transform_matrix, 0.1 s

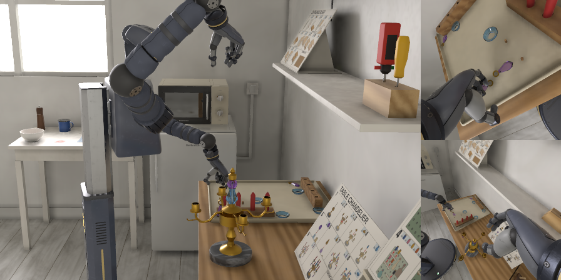R 221 -460 686, -9 33 -94, 97 26 0, 38, tips 15 21 124, 24 73 125, 7 73 125, -10 40 66, -22 39 59. L 432 153 42, -31 12 -94, -90 30 33, 33, tips 15 -14 109, 15 -80 110, 7 -43 74, -10 -40 66, -21 -39 59. Base. Camera -280 -1779 829, 32 91 -26, 94 -33 1
right matrix: -0.240 0.967 -0.087 0.221 0.909 0.255 0.329 -0.460 0.340 0.000 -0.940 0.686; gripper: 0.038; thumb: 0.015 0.021 0.124; index: 0.024 0.073 0.125; middle: 0.007 0.073 0.125; ring: -0.010 0.040 0.066; little: -0.022 0.039 0.059
left matrix: -0.317 -0.895 -0.313 0.432 -0.948 0.296 0.115 0.153 -0.011 0.334 -0.943 0.042; gripper: 0.033; thumb: 0.015 -0.014 0.109; index: 0.015 -0.080 0.110; middle: 0.007 -0.043 0.074; ring: -0.010 -0.040 0.066; little: -0.021 -0.039 0.059
base: 0.000 0.000 0.000

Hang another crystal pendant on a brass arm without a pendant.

right matrix: -0.240 0.967 -0.087 0.221 0.909 0.255 0.329 -0.461 0.340 0.000 -0.940 0.686; little: -0.021 0.039 0.059
left matrix: -0.320 -0.921 -0.223 0.440 -0.941 0.280 0.191 0.155 -0.113 0.271 -0.956 0.044; gripper: 0.028; thumb: 0.016 -0.017 0.107; index: 0.016 -0.078 0.109; middle: 0.006 -0.043 0.074; ring: -0.011 -0.040 0.066
